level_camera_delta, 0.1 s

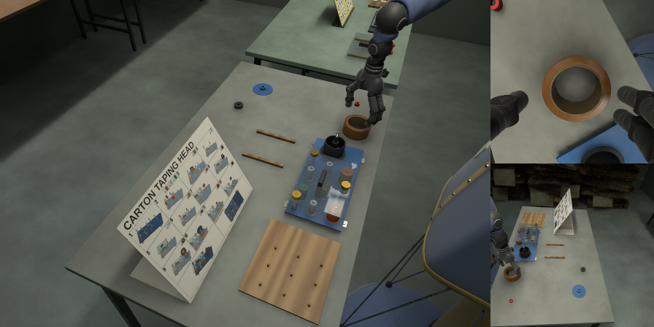R 439 807 1037, 0 100 -1, 46 -1 -89, 104, tips 0 -64 177, 15 63 178, -15 63 178. Base. Camera 903, 0 73 69, 100 0 0

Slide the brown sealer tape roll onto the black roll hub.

R501511497500500500501t500500500i500500500m500500500 B500500500
